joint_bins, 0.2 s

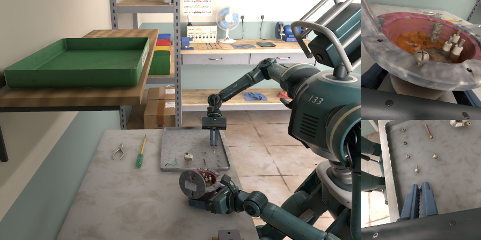R joints 81 89 -110 99 -42 57 -100, 353 -358 23, 10 71 -70, 99 -14 0, 7. L joints 2 25 -34 116 -154 29 -4, 451 26 22, 70 -65 -29, -68 -74 1, 97. Torso joints 350. Base. Camera 568 956 703, -4 -92 -39, -100 5 -1

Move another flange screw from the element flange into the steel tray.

128 128 128 128 128 128 128 40 128 128 128 128 128 128 128 203 128 128 128 128
